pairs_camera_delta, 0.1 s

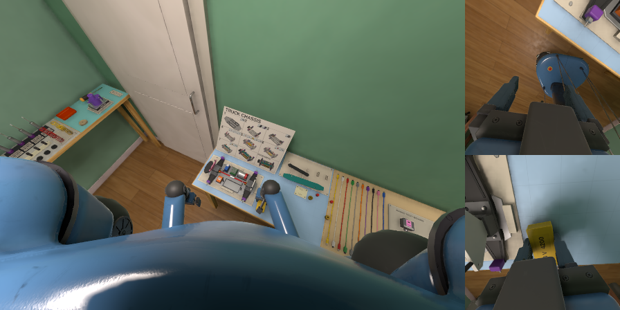R 168 256 872, 0 50 87, 95 28 -16, 44. L -224 247 806, 0 49 87, 99 9 -5, 94. Base. Camera 1727, 0 -50 -87

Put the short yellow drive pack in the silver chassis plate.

R: position x=-1 y=-6 z=-10 rotation rx=+0.0 ry=-0.1 rz=+0.0 grip=-10 | L: position x=+0 y=+0 z=+0 | base forward=+0 left=+0 turn_left=+0.0
